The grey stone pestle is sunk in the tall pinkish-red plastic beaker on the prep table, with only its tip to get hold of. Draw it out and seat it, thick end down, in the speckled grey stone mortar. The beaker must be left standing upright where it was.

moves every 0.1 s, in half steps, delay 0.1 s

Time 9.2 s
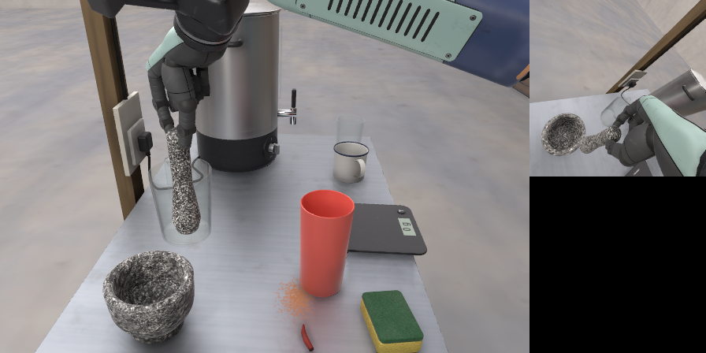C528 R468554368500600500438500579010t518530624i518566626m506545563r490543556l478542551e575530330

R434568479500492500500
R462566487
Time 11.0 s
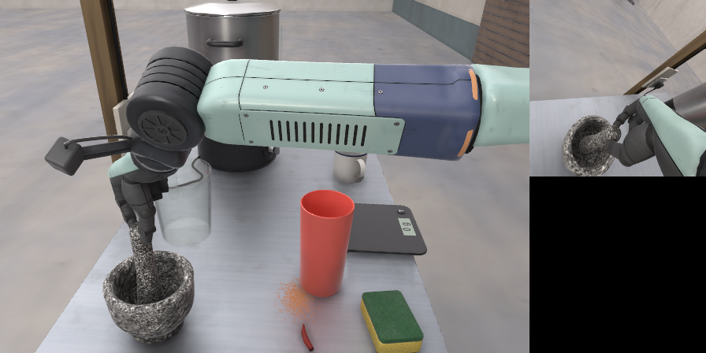C528 R457586365500600501435499576010t518530624i518566626m506545563r490543556l478542551e572533328

hold
hold
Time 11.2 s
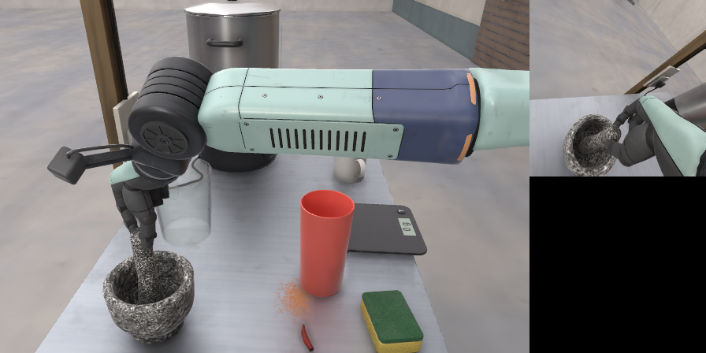C528 R457588365500600501435499576010t518530624i518566626m506545563r490543556l478542551e572533328

hold
R500504500t501513497i500486496
R500502500t500500501i500499500
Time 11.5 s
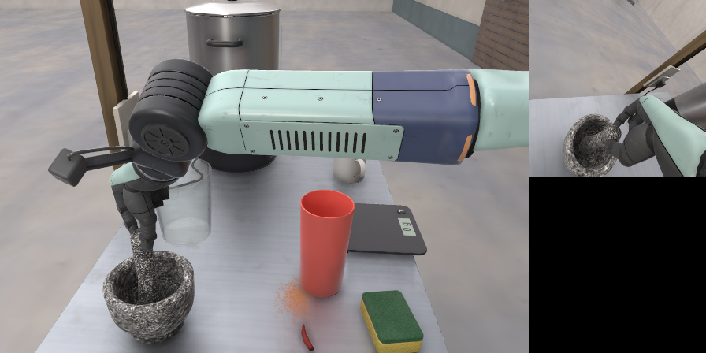C528 R457588365500600501435499576010t518530624i518566626m506545563r490543556l478542551e572533328

R500500500t500498500i500502500
R500496500502500500500t500497499i501504500
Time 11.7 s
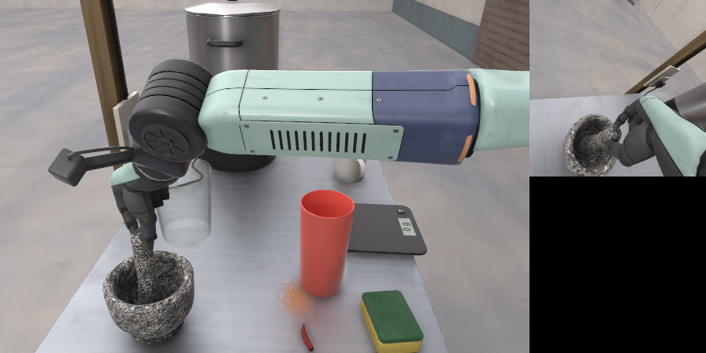C528 R457588365500600501435499576013t518528625i517567626m506545563r490543556l478542551e572533328

R500482500t499490499i500510500m500499503r500499502l500499501
R502462500t498484500i499515500m500499507r500496504l501498505
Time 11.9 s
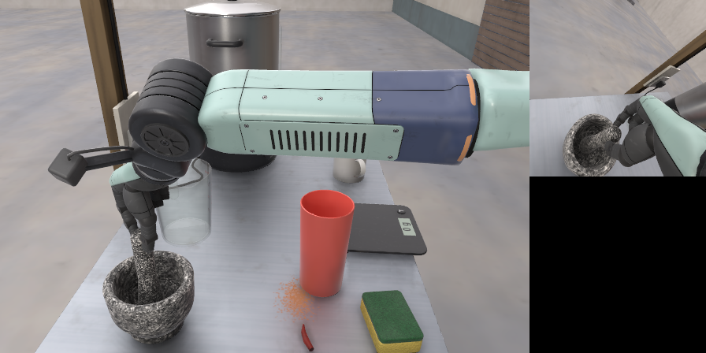C528 R457588365500600501435499576015t518527624i518568626m506545563r490543556l478542551e572533328

R512434498500500506500t498488500i498510499m500498507r500499505l500499504
R528416494502500512500t499494500i498504499m500499507r500499503l501498504
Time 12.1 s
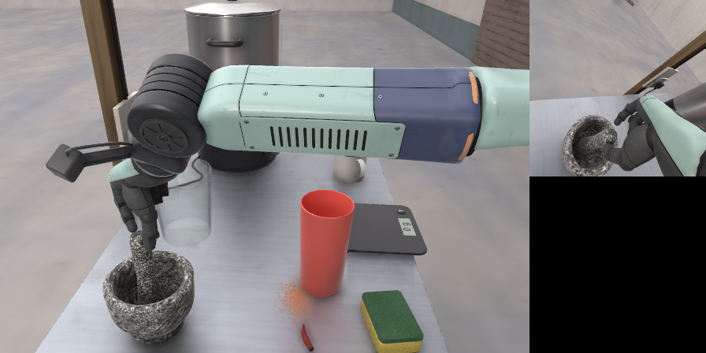C528 R457584365500600502435498576030t516516624i517579626m506544567r490541558l478540553e573532328

R556412487504500524500t499499500m500500505r500501504l501499504
R582422481506500534500l501499504
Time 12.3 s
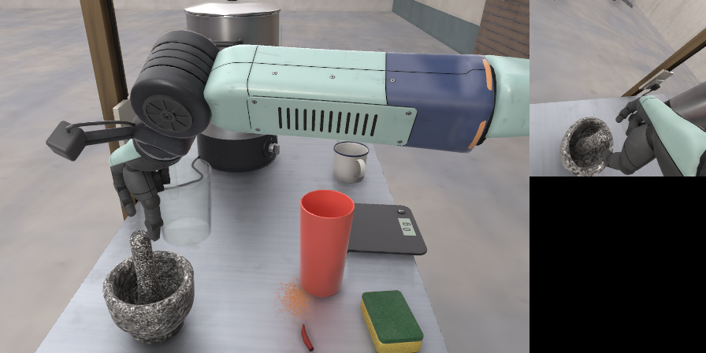C528 R459579365497600502435497576033t516513624i516581625m506543570r490541560l478540555e575531328

R598434479507500538500m500501502r500501503
R596444477507498538500r500500502
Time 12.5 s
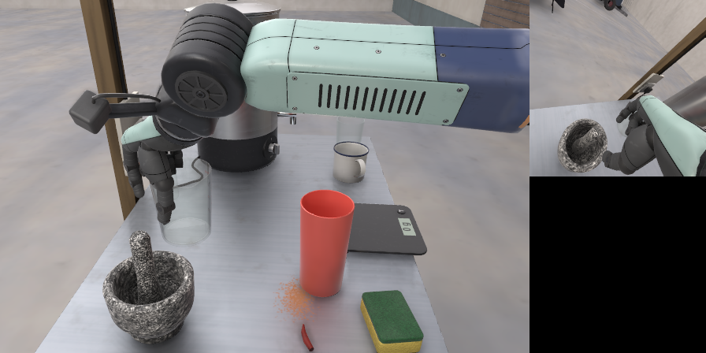C528 R464572363489599504436489576034t515513624i516581625m506543573r490541563l479539558e585525326

R578458481506500532500l500500501
R556470485504500524500r500499501
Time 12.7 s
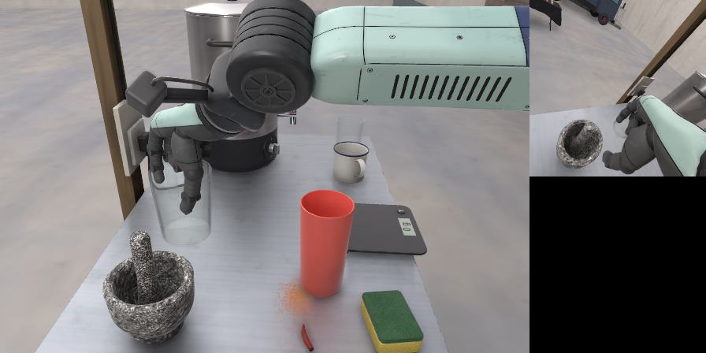C528 R472566362477597506437480575034t515513624i516581625m506544574r490542564l479539559e598519324

R532484490r500499501
hold
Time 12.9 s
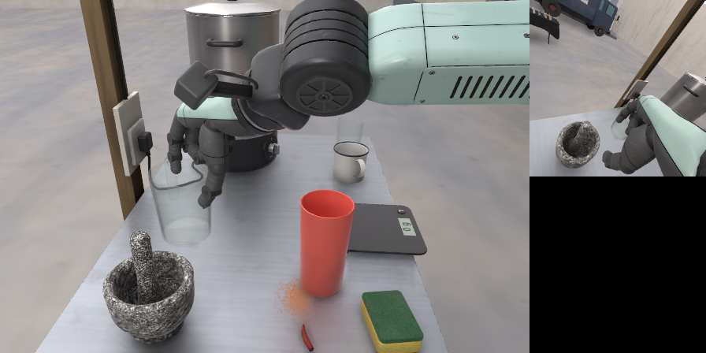C528 R478563360468594508440473575034t515513624i516581625m506544574r490541565l479539559e609517323

Rr500499501
hold
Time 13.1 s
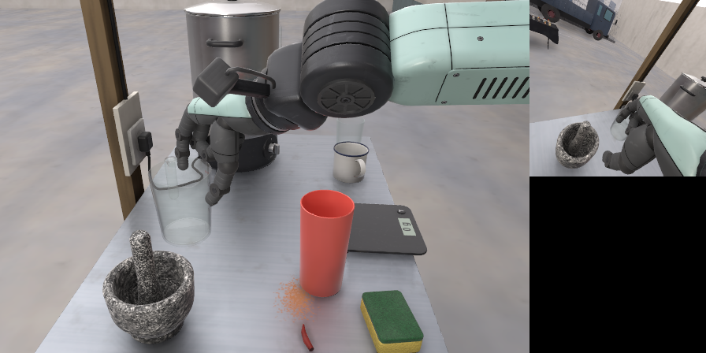C528 R479562360467594508440472575034t515513624i516581625m506544574r490541565l479539559e610517323

hold
hold
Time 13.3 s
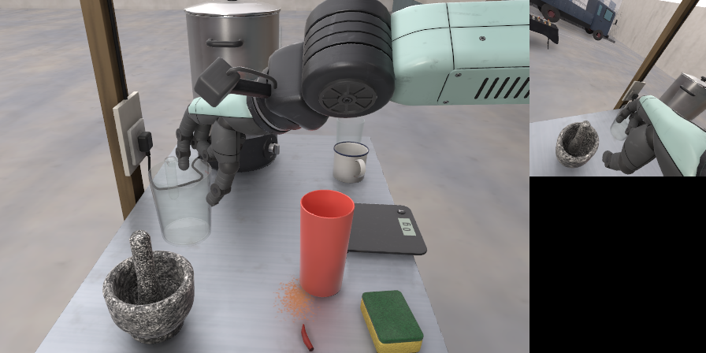C528 R479562360467594508440472575034t515513624i516581625m506544574r490540566l479539559e610517323

hold
hold
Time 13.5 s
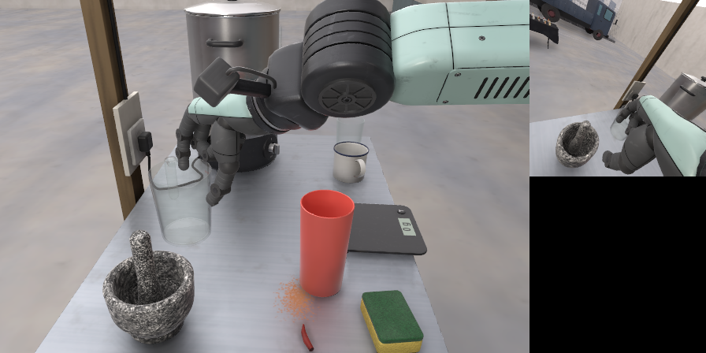C528 R479562360467594508440473575034t515513624i516581625m506544574r490540566l479539559e610517323

hold
hold
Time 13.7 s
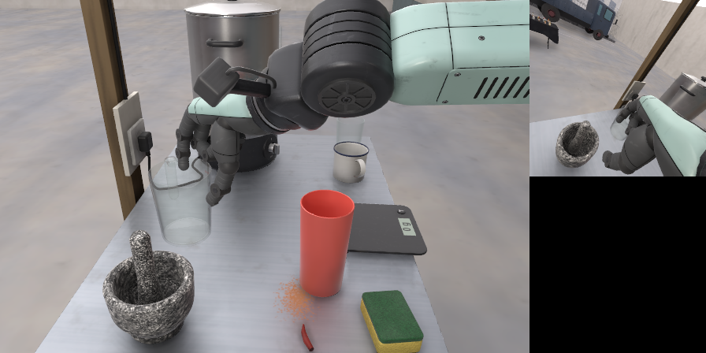C528 R479562360467594508440473575034t515513624i516581625m506544574r490540566l479539559e610517323

hold
hold
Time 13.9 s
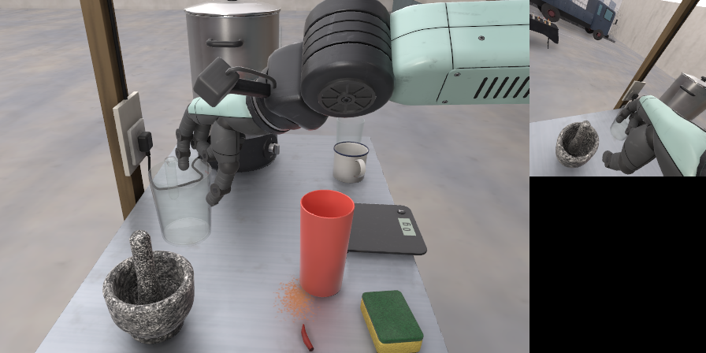C528 R479562360467594508440473575034t515513624i516581625m506544574r490540566l479539559e610517323

hold
hold
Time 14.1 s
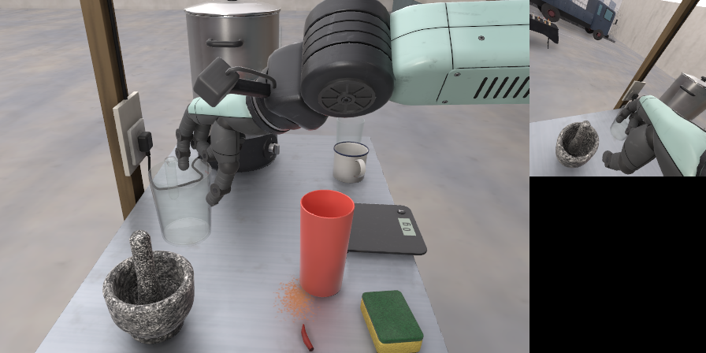C528 R479562360467594508440473575034t515513624i516581625m506544574r490540566l479539559e610517323

hold
hold
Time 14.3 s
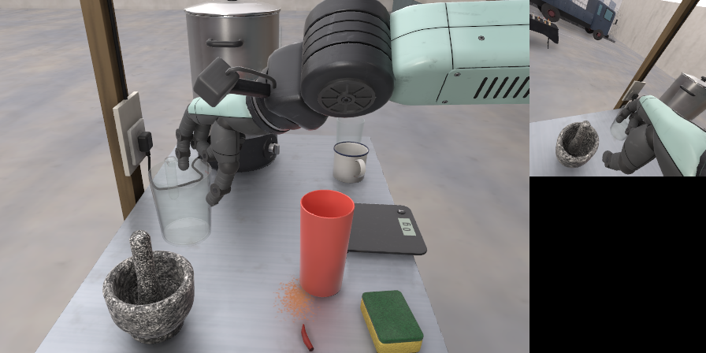C528 R479562360467594508440473575034t515513624i516581625m506544574r490540566l479539559e610517323

done
